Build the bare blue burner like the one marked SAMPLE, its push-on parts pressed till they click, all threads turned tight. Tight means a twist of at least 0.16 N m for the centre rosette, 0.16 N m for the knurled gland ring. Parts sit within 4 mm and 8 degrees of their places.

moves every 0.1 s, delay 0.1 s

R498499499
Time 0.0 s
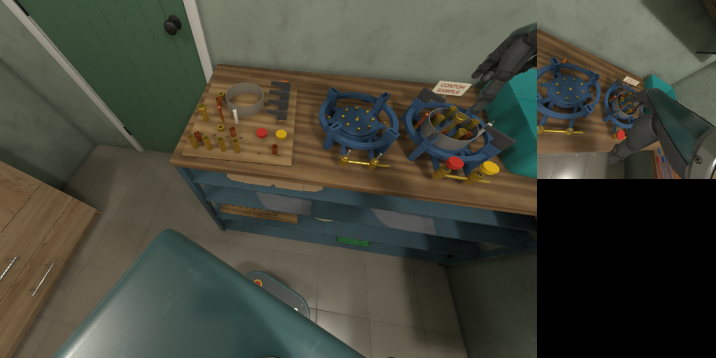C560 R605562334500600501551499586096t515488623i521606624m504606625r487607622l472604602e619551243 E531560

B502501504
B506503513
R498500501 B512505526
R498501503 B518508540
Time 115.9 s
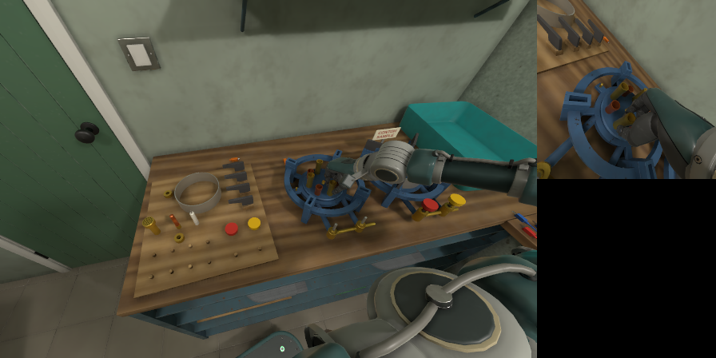C548 R554623350499600502452497588005t517532624i516560625m507545563r490543556l478542551e619543274 E472548

R499498499t500499500i500501500
R499493499t500499500i500501500
R499487498t500499499i500501499
R499482498t500498499i500502499
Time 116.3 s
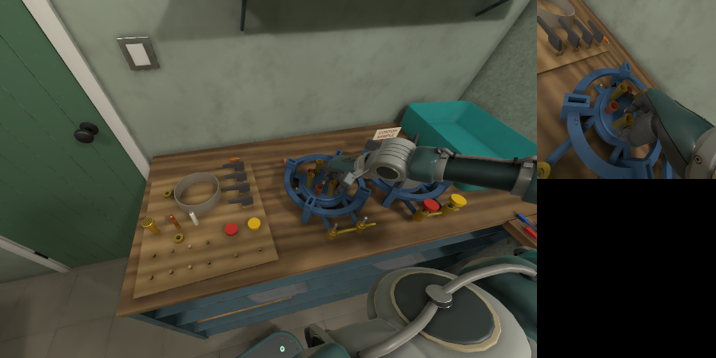C549 R554621349499600501452499588009t517530624i515562626m507545563r490543556l478542551e619543272 E472548

R499479499t499494500i499506500m500498503r500498504l500499501
R499479498t499496501i500506500m500499504r500499504l500498505
R501485494t499498501i500504500m500499508r500498507l500499504e502498490
R503493490499500499500t499500500i500501500l500499503
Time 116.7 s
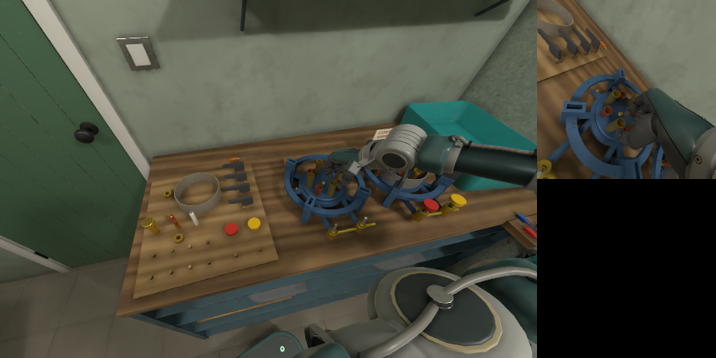C549 R554613349499600502452498588016t516525624i515568625m507544566r490542559l478540554e620541270 E472548

R505499488i500499500m499500503r500500503l500500502
R504503488499500499500t499500500i500499500m499500502r500500502
R502506492m500500502r500500502l501500502
R500508497m500500502
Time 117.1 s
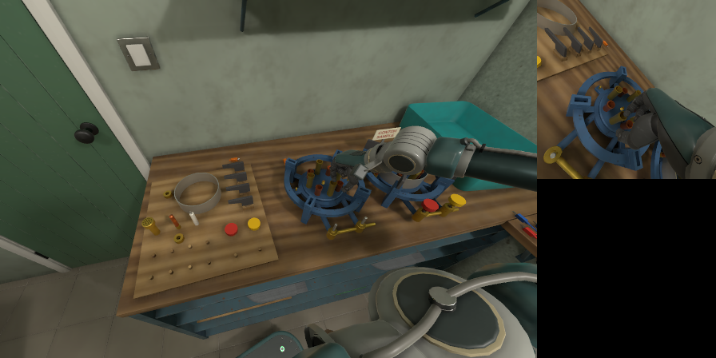C549 R556613345501600500452500588015t515526624i515568625m506543571r490541564l478540557e620539265 E472548

R499512499m500500502r500500502l500500502
R499515499m500500502l500500502
R500519498
R501523498
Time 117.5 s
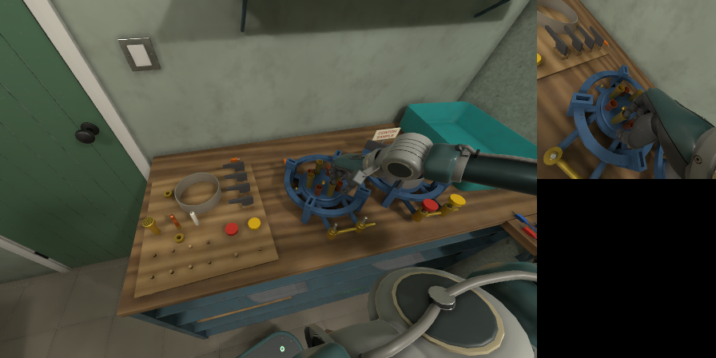C548 R556616345500600502452498588014t515526624i515567624m506543574r490541566l478540559e621540267 E472548

R502522498i500502501
R501517497i500505502
R500512497i500506503
R500505498i500507503
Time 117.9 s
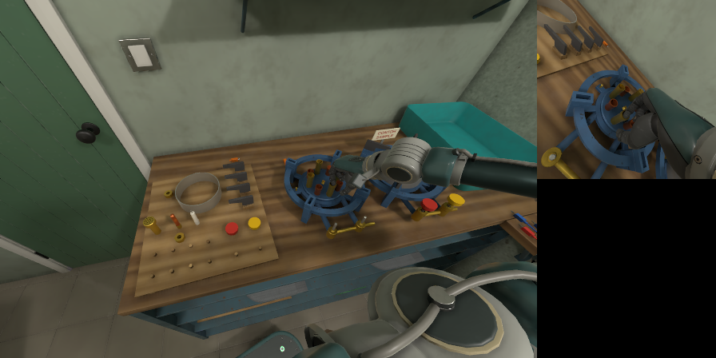C548 R556617346499600504452496588014t515525624i515564624m507543574r490541566l478540559e621540268 E472548

R500495498i499507503
R499487498i499507502
R499488499
R498494499i500500499
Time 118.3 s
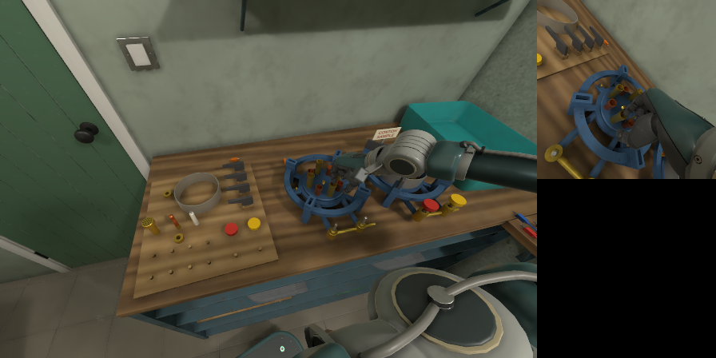C549 R556613344500600500452500588017t515525624i515571627m506543574r490541566l478540559e620539265 E472548

Ri500497499
Ri500497499
Ri500498499
hold
R495496498
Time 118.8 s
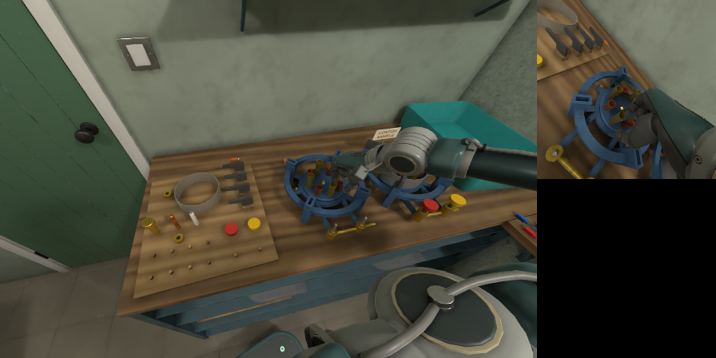C549 R556613344501600500452500588015t515525624i515568625m506543574r490541566l478540559e620538265 E472548

R487491497500499500500
R473489496e500510512
R459490494500498500500e497517524
R448493493500498500500
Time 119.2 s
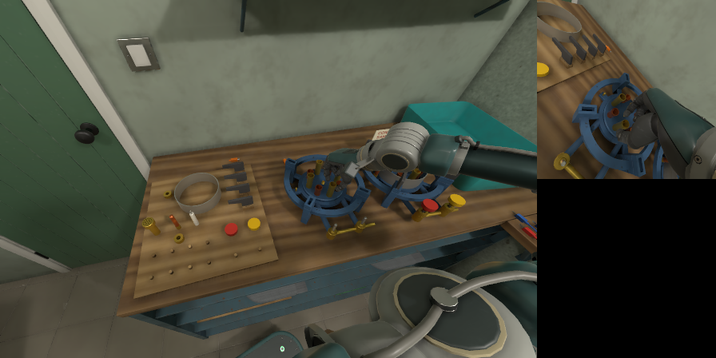C548 R548609343500600500451500587015t515525624i515568625m506543574r490541566l478540559e620541268 E472548

R441495492500498500500
R438497492500498500500
R438499491500497500500
R438501490500497500500
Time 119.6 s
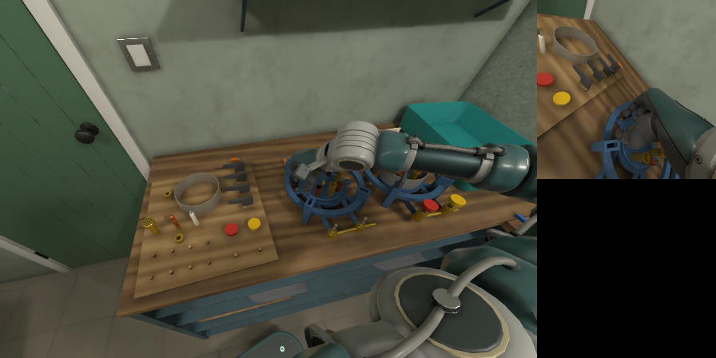C549 R523607340501600500448500586015t515525624i515568625m506543574r490541566l478540559e615551287 E472548

R438501490500497500500
R437502491e448530553
R437503490500498500500
R438505489500497500500
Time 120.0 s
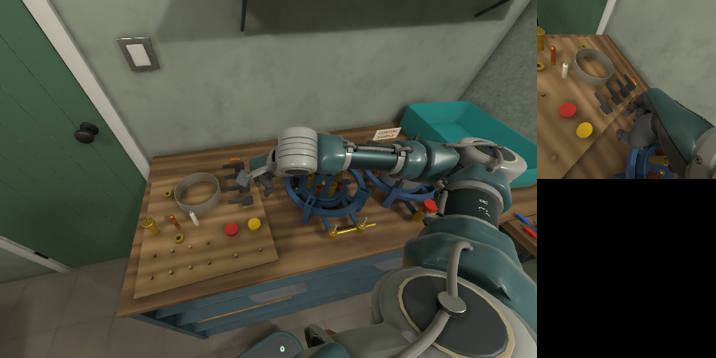C549 R496608336501600500446501584015t515525624i515568625m506543574r490541566l478540559e595566312 E472548

R439506489500497500500
R439507490501497500500
R439509490501497501500
R442512490500497501500e444512512
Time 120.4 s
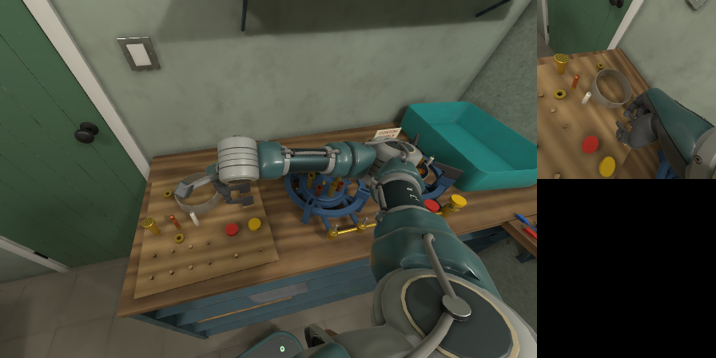C549 R470611332501600500442500581015t515525624i515568625m506543574r490541566l478540559e568576327 E472548

R449514491500498500500
R460515493
R474516495500499501500
R487513497
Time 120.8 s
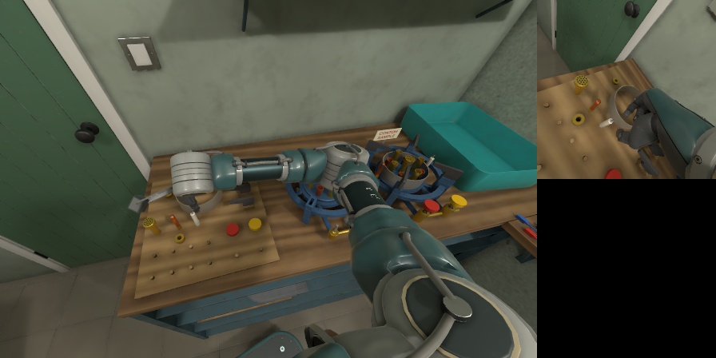C549 R450618329501600500440501580015t515525624i515568625m506543574r490541566l478540559e546582330 E472548

R496506498
hold
hold
hold
hold
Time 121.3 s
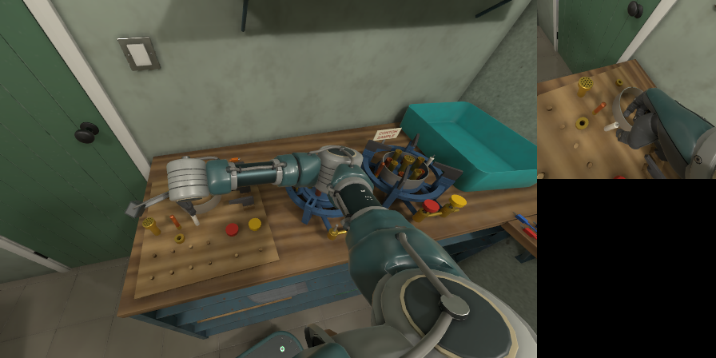C549 R448620329500600500439500580015t515525624i515568625m506543574r490541566l478540559e543584329 E472548

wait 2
R499512499t500505500i500496500
R499524499
R499526498t500505500i500496500
R499521498t500504500i500496500
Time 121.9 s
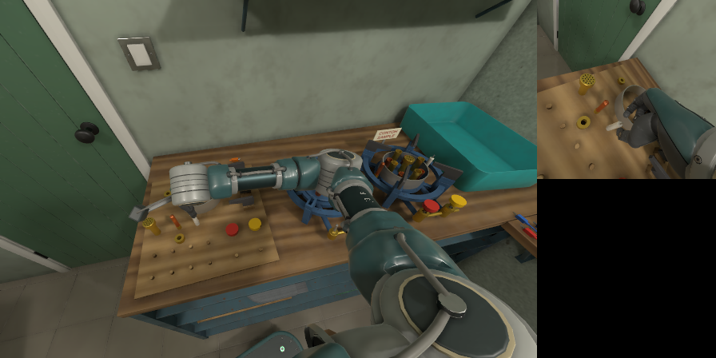C549 R447625329500600500439500579011t515529624i515565625m506543574r490541566l478540559e543586328 E472548

R500512499501500500500t500504500i500496500
Rt500504500i501496500
Rt500504500i501495500
Rt499505500i500496500
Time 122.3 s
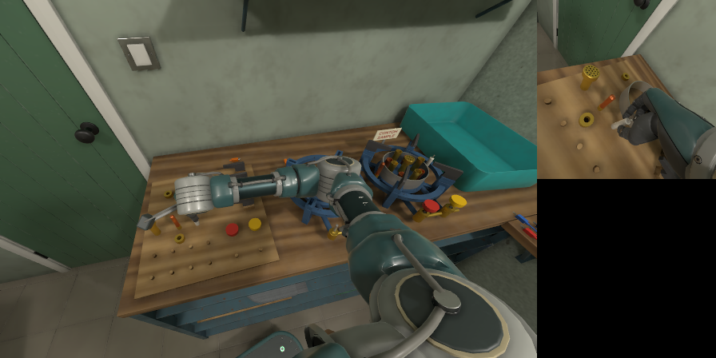C549 R447631329500600501439500579004t515533624i516561625m506543574r490541566l478540559e544589327 E472548

Rt500501500i500499500
Rt500506498i500495498m500500499r500500499l500500499
Rt501509497i501492497m500500497r500500497l500500497
Rt502514495i502487495l501500497
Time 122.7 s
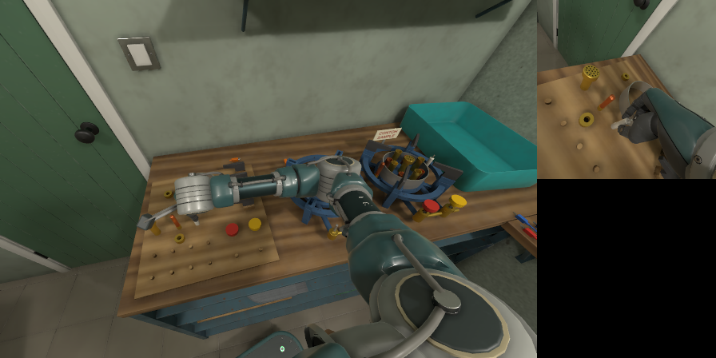C549 R448631329500600501439500579002t515535625i516560626m506543574r490541566l478540559e544589327 E472548

Rm500500497r500500497
Rt502514495i503486495m500500497r500500497l501501498
Ri502486495m500500497l500500498
R499497499m500500497r500500497l500500498
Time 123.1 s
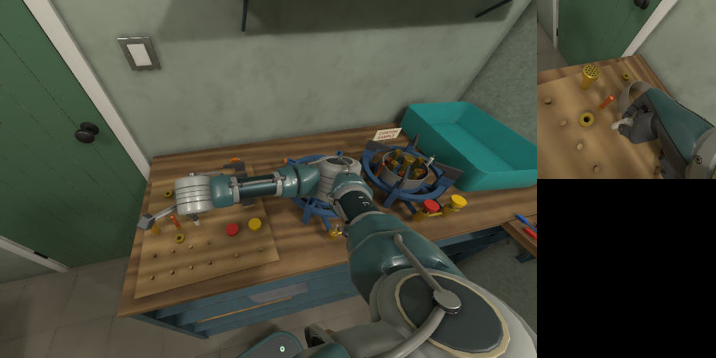C549 R448631329500600501439500579000t515536624i516559625m507544570r490541562l479540556e544589327 E472548

R499494499m500500497r500500497l500500498e499493503
R499489498e500491504
R501485499m500500497r500501497l500501498
R509478501
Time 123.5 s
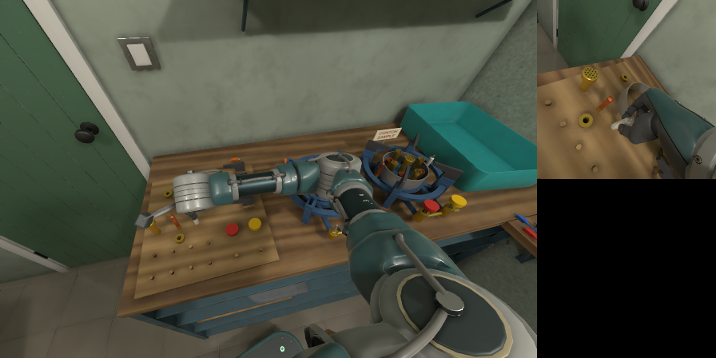C549 R447629329500600501439500579000t515536624i516559625m507544567r490541559l479540553e543587328 E472548

R519472505m500500497l500501498
R534468509m500501498r499501499
R545466512
R553468514
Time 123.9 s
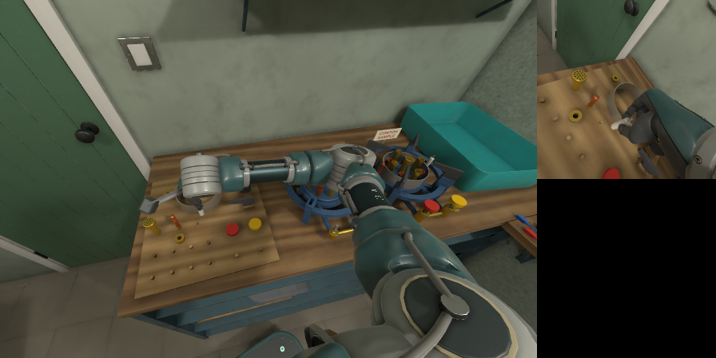C549 R456617332500600501439500580000t515536624i516559625m507544564r490542557l478541551e552581329 E472548

R556470515e559475487
R557473516e561475480
R558475516500501499500e559475474
R559478516
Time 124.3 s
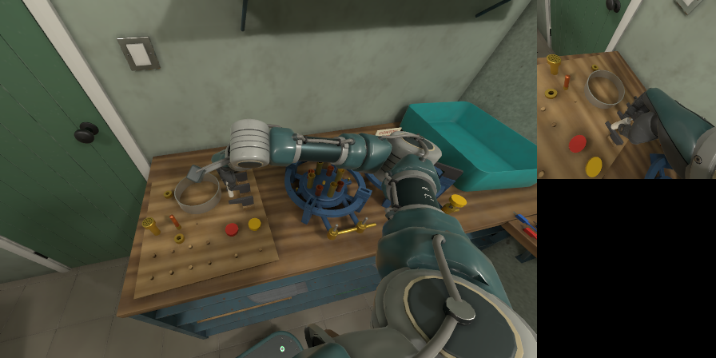C549 R480604339500600501439500580001t515536624i516559625m507545563r490542557l478541551e577571324 E472548

R560479516
R561481516
R561484517
R561487517
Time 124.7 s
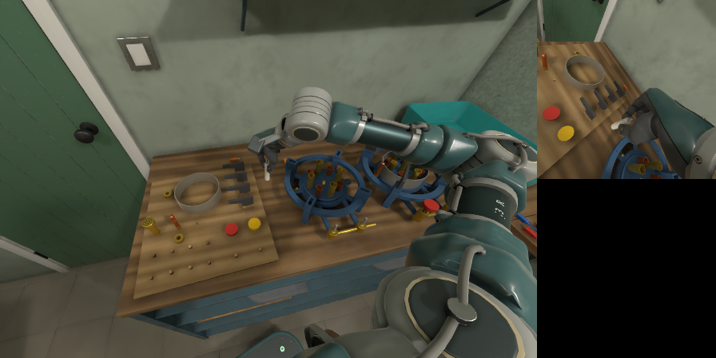C549 R506595347500600500440500580001t515536624i516559625m507545563r490542557l478541551e600561308 E472548

R562489518
R562492518500501500500
R563496517
R563503517
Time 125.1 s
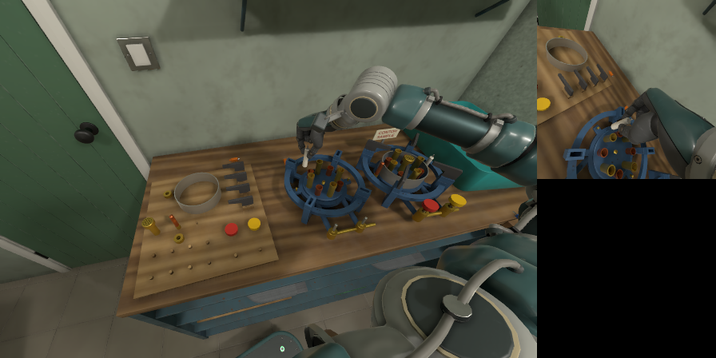C549 R533591355500600500440500580001t515536624i516559625m507545563r490542557l478541551e614552288 E472548

R562509517e510492472
R558520516
R552530514
R540541510500501499500
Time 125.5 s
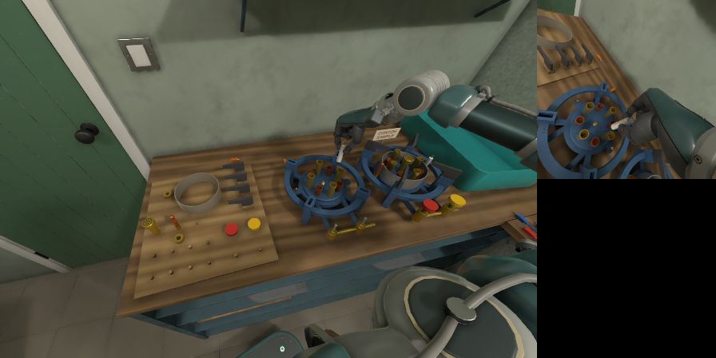C549 R560595363500600500441500580001t515536624i516559625m507545563r490542557l478541551e619548275 E472548

R526545507
R513539503
R504528500
R500515499
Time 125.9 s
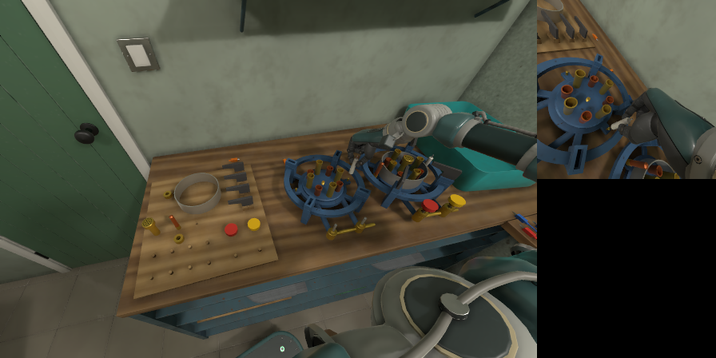C549 R573613367500600499441501581001t515536624i516559625m507545563r490542557l478541551e619547274 E472548

hold
hold
hold
hold
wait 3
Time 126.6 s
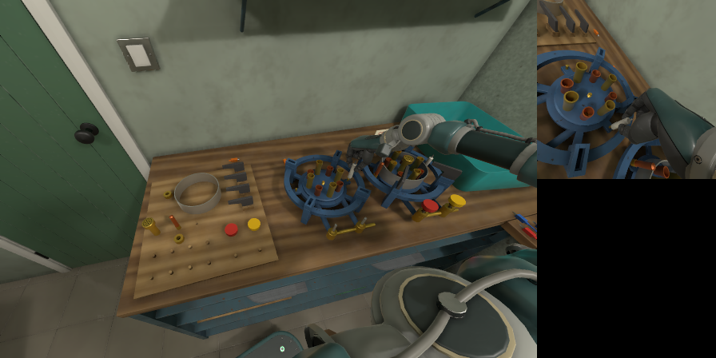C549 R574617367500600500441501581001t515536624i516559625m507545563r490542557l478541551e619547275 E472548

hold
R498499499
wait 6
R499501498502500500500
R499502498503500500500
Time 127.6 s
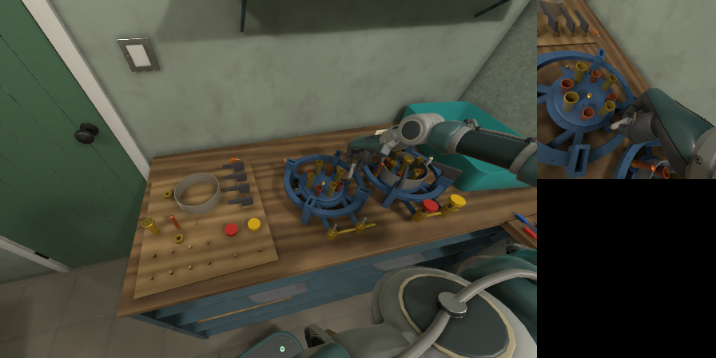C549 R574617367500600500441500581001t515536624i516559625m507545563r490542557l478541551e619547275 E472548

R500504498
R499505498501500500500
R499505499
R499505499
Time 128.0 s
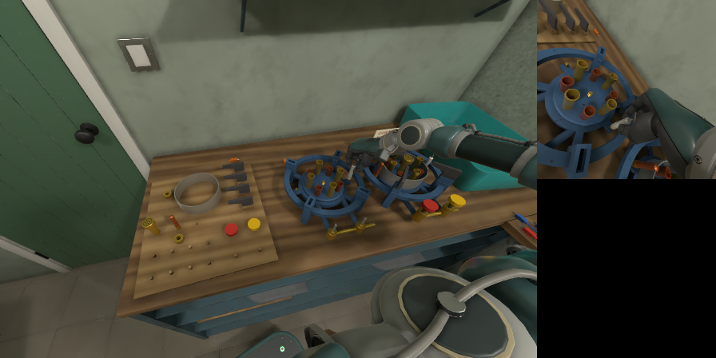C549 R574619367500600503441498581001t515536624i516559625m507545563r490542557l478541551e619547275 E472548

hold
hold
hold
R499502499t501507498i501493498
R499504499t499500500i500499500
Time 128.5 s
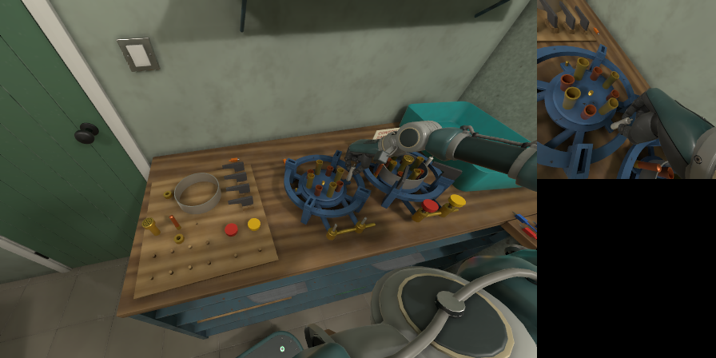C549 R574621367500600503441498581001t515536624i516559625m507545563r490542557l478541551e619547275 E472548

R499503499t500499500i500501500
R499501498t500498500i500501500
Ri500502500
R499498499t500498500i499503500
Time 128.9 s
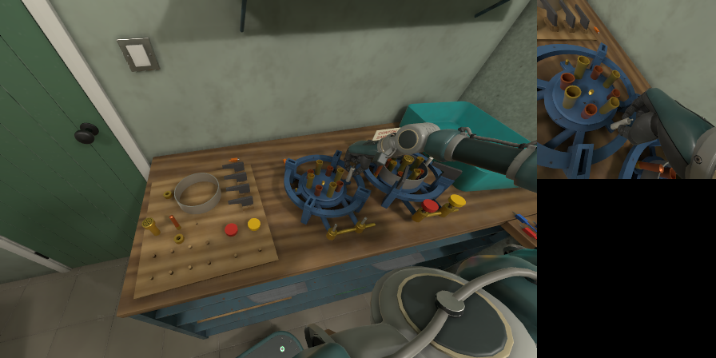C549 R574622367500600503441498581004t515534624i516560625m507545563r490542557l478541551e619547275 E472548

R499494499t500495500i499505500m500500502r500498502l500500502
R499488499t500495500m500497504r500498506l500499503
R499477498m500499507l501498506
R498469499t500498500i500501500m500500504
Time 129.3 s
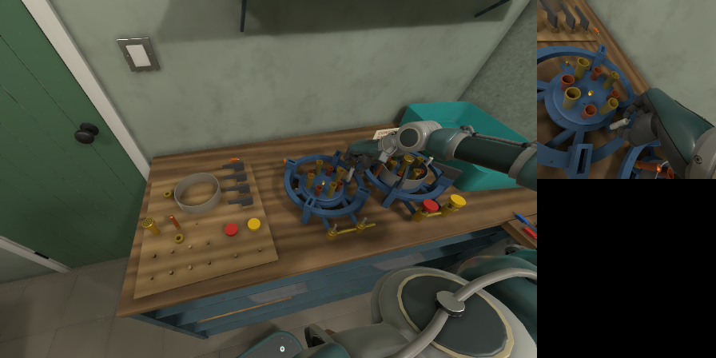C549 R574620367500600503441498581010t515530624i515565625m507544565r490540559l478541553e619547275 E472548

R496476503499500500500m500500503r500500502l500500503
R494489508498500500500m499500502r500500502l500500502
R492499510498500500500r500500502l500500502
R492503509498500500500m500500502r500500502
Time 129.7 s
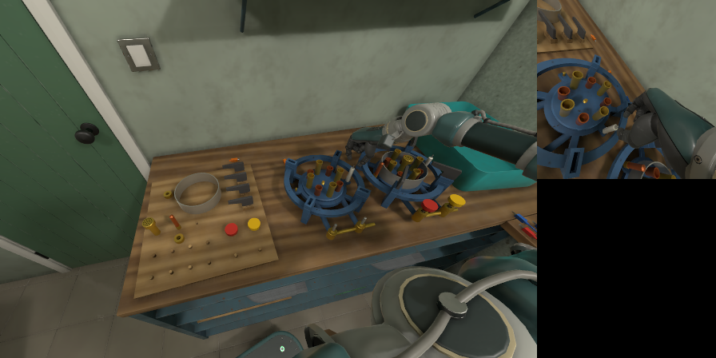C548 R573610369500600501441499581011t515528624i515566626m507543570r490540563l478540558e619547276 E472548

R495506505m500500502r500500502
R498507500m500500502
R499509498m500500502
R500511498m500501502
